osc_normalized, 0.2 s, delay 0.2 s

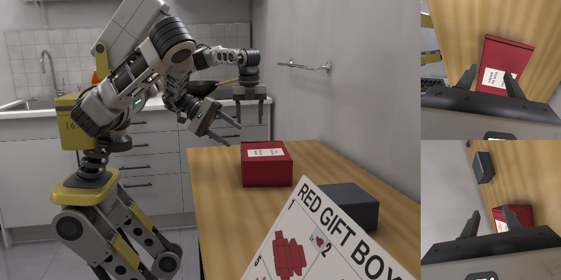R 408 -122 178, 81 -30 -51, -53 2 -85, 50. L 474 65 178, 0 0 -100, 100 -3 0, 60. Base. Camera 383 -1099 428, -4 96 -26, 100 3 -4

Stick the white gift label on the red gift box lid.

done
